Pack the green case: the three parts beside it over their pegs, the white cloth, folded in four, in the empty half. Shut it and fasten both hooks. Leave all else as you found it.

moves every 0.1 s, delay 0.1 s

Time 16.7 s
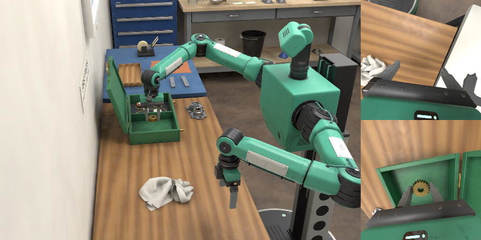C529 R460746698500600500401500487045e521675765 L536730529500600500520499402110e619689489

R503499557e524504530
R503499556e524506528
R503500557e524508526
R502499557e524508524
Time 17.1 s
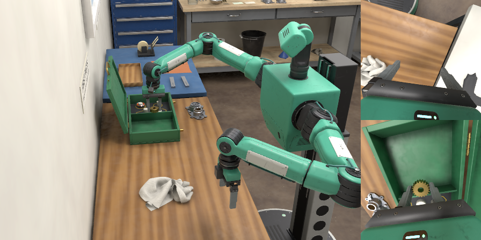C529 R461746725500600500401500487045e534678782 L536730529500600499520499402110e619690489

R503499556e524507522
R503499556
R503499556
R503499556
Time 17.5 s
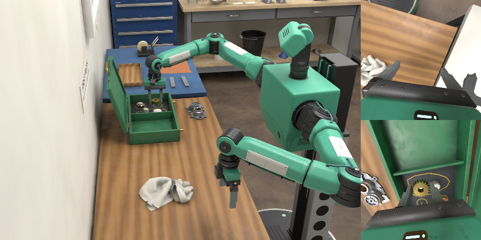C529 R461746750500600500401500487045e545682792 L536730529500600499520499402110e619689489

R503499556
R502500555
R502503550
R502512535e507503504
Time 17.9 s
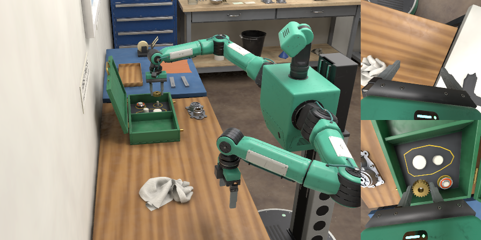C529 R462747773500600500401500487045e552686797 L536730529500600499520499402110e619689489

R502521518
R501523507
R501521502
R501511499
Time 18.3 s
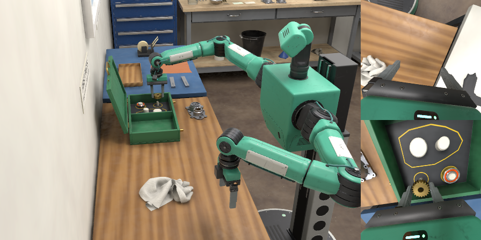C529 R462756779500600500401500487045e553687797 L536730529500600499520499402110e619690489

R501503499
hold
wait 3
R501497498
hold
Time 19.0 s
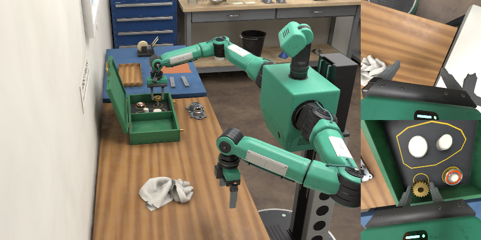C529 R462758778500600500401500487045e552688797 L536730529500600499520499402110e619689489

hold
hold
R501501500
R500502500
R500501500
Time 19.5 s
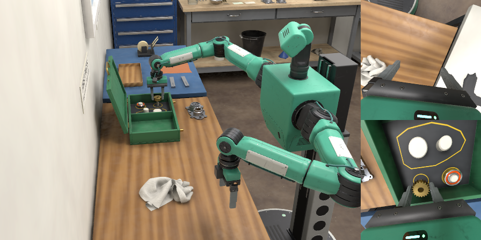C529 R462759778500600500401500487045e552688797 L536730529500600499520499402110e619689489

hold
hold
hold
R502503500
R502508500
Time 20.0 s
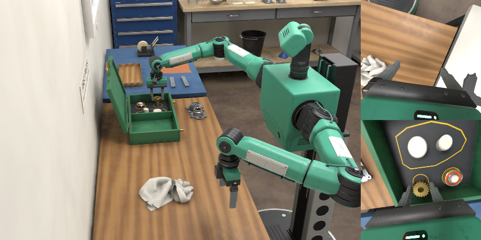C529 R462760778500600500401500487045e552688797 L536730529500600499520499402110e619689489

R501511500
R501511500
R501510500
R501508500
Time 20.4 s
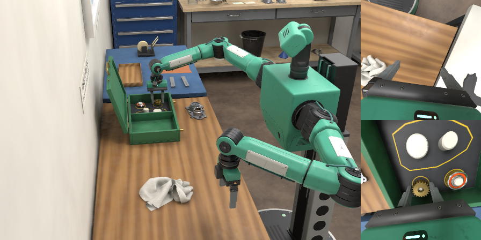C529 R462765778500600500401500487045e551689797 L536730529500600499520499402110e619689489

R501504500
hold
hold
R501499500500500500511
hold
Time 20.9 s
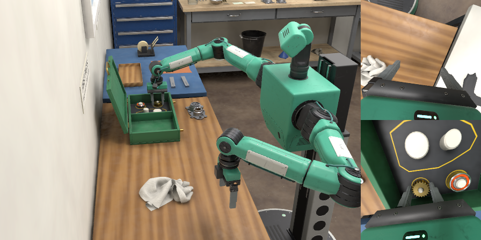C529 R462767778500600500401500487045e551690797 L536730529500600499520499402110e619689489

hold
hold
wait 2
R501487500
R502474500
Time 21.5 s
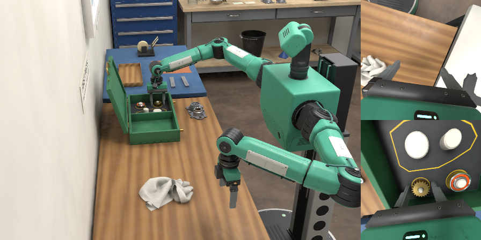C529 R462767778500600500401500487056e551690796 L536730529500600499520499402110e619689489

R505461499
R511455496500500500540e512489505
R527463490500499500540
R543478485500498500540
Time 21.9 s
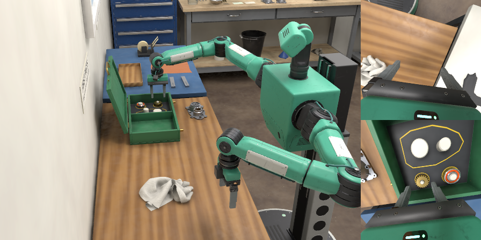C529 R465750777500600500401500487071e557687800 L536730529500600499520499402110e619689489

R552491483500497500528
R554497482
R555500481500498499500
R555500481500497499500
